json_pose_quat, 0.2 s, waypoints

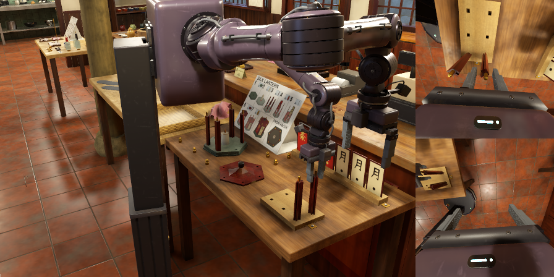R 412 -352 398, 0 0 -100, 25 -97 0, 110. L 446 -64 166, -1 0 -100, 96 27 -1, 36. Base. Camera -123 -1087 826, 18 89 -41, 98 -22 -4
{"right": {"position": [0.412, -0.352, 0.398], "rotation": [0.000, 0.992, 0.124, 0.000], "gripper": 0.110}, "left": {"position": [0.446, -0.064, 0.166], "rotation": [0.003, -0.603, -0.798, 0.001], "gripper": 0.036}, "base": [0.000, 0.000, 0.000]}

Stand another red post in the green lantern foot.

{"right": {"position": [0.412, -0.353, 0.398]}, "left": {"position": [0.447, -0.064, 0.151], "rotation": [0.001, -0.603, -0.798, 0.001]}}
